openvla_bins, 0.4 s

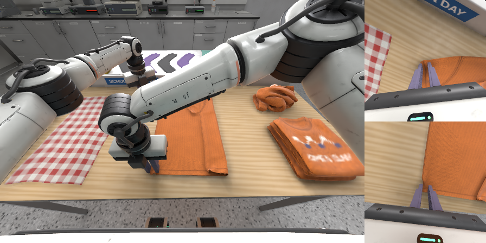R -100 158 411, 3 65 76, 100 -3 -1, 18. L -183 -107 643, 2 65 76, 84 -42 34, 17. Base. Head 0 49. Camera 427, 0 -66 -75

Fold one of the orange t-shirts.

128 128 127 128 129 129 26 128 128 128 127 127 128 24 128 128 128 128 128
